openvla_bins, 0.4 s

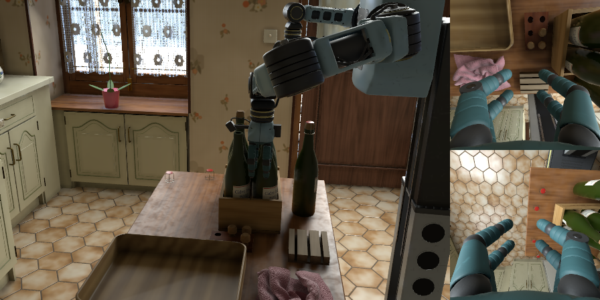R 236 -270 1727, -2 94 34, -7 34 -94, 33, tips 19 -25 131, 19 25 131, -19 25 131, -19 -25 131. L 91 49 1243, -1 94 34, 17 -33 93, 38, tips 18 27 131, 19 -27 131, -19 -27 131, -19 27 131. Base. Camera 724, 1 -94 -34

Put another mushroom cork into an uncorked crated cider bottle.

128 128 128 128 128 128 75 128 128 128 128 128 128 128 128 128 128 128 128 123 155 139 128 181 148 86 128 128 128 128 128 128 128 128 128 128 128 128 128 128 128
